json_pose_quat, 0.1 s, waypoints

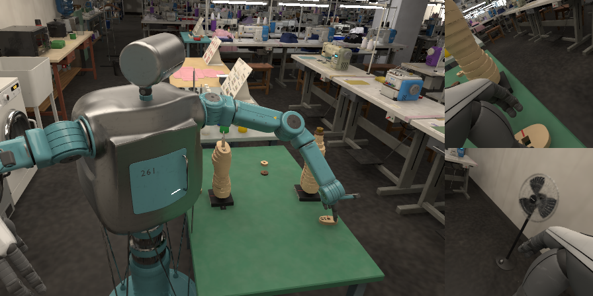R 418 -401 423, 0 31 -95, 100 0 0, 96, tips 15 -11 123, 21 103 125, 4 104 125. L 400 637 47, 17 25 -95, 82 -58 0, 63, tips 16 -8 125, 21 -86 126, 4 -86 125. Base. Camera 914 -398 866, -68 57 -46, 62 78 4
{"right": {"position": [0.418, -0.401, 0.423], "rotation": [0.111, -0.699, -0.698, -0.110], "gripper": 0.096, "thumb": [0.015, -0.011, 0.123], "index": [0.021, 0.103, 0.125], "middle": [0.004, 0.104, 0.125]}, "left": {"position": [0.400, 0.637, 0.047], "rotation": [0.073, -0.878, -0.454, -0.137], "gripper": 0.063, "thumb": [0.016, -0.008, 0.125], "index": [0.021, -0.086, 0.126], "middle": [0.004, -0.086, 0.125]}, "base": [0.000, 0.000, 0.000]}

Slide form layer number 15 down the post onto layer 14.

{"right": {"position": [0.418, -0.400, 0.422], "rotation": [0.112, -0.700, -0.696, -0.113], "thumb": [0.015, -0.012, 0.124], "index": [0.021, 0.104, 0.125], "middle": [0.004, 0.105, 0.125]}, "left": {"position": [0.399, 0.630, 0.038], "rotation": [0.072, -0.878, -0.452, -0.137], "gripper": 0.062, "thumb": [0.016, -0.008, 0.124], "index": [0.021, -0.085, 0.126], "middle": [0.004, -0.085, 0.125]}, "base": [0.000, 0.000, -0.001]}
